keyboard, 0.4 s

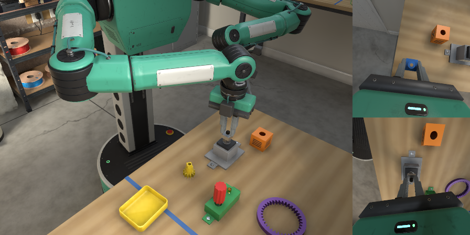R 146 530 618, 1 100 -1, 87 -1 -50, 17. L 237 554 819, 37 86 -34, -69 0 -73, 29. Base. Camera 630, 0 62 79, 100 0 0

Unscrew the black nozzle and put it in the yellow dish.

R> d1 i1 e46 L> x9
